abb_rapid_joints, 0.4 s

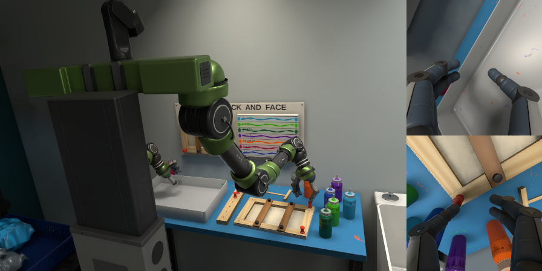R joints 17 31 69 -38 -103 -85, 603 -444 70, 4 2 -100, 48 87 4, 49, tips 0 -33 145, 12 33 147, -12 32 147. L joints 11 12 93 30 -102 5, 641 222 86, 72 -26 -64, -68 -44 -59, 46, tips 0 32 145, 12 -31 147, -12 -31 147. Torso joints 679. Base. Camera -713 -571 805, 87 40 -30, 39 -92 -10
T_ROB_R: MoveAbsJ [17.0,30.9,68.6,-38.2,-103.4,-85.3], vmax, fine, tool0;
T_ROB_R: g_MoveTo 48.5;
T_ROB_R: Set_thumb [0.0,-33.0,145.5];
T_ROB_R: Set_index [11.5,33.1,147.0];
T_ROB_R: Set_middle [-11.5,32.2,146.7];
T_ROB_L: MoveAbsJ [11.5,11.9,93.0,30.4,-102.0,4.7], vmax, fine, tool0;
T_ROB_L: g_MoveTo 46.0;
T_ROB_L: Set_thumb [0.0,31.7,145.5];
T_ROB_L: Set_index [11.5,-31.4,146.6];
T_ROB_L: Set_middle [-11.5,-31.4,146.6];
Set_torso [678.7];
Set_base [0.0,0.0,0.0];

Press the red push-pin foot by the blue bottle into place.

T_ROB_R: MoveAbsJ [15.5,31.9,62.3,-39.6,-101.5,-82.6], vmax, fine, tool0;
T_ROB_R: g_MoveTo 49.7;
T_ROB_R: Set_thumb [0.0,-33.8,145.4];
T_ROB_R: Set_index [11.5,32.7,147.0];
T_ROB_R: Set_middle [-11.5,32.0,146.6];
T_ROB_L: MoveAbsJ [11.4,12.1,92.7,30.3,-101.9,4.8], vmax, fine, tool0;
T_ROB_L: g_MoveTo 46.2;
T_ROB_L: Set_thumb [0.0,31.7,145.3];
T_ROB_L: Set_index [11.5,-31.3,146.1];
T_ROB_L: Set_middle [-11.5,-31.3,146.1];
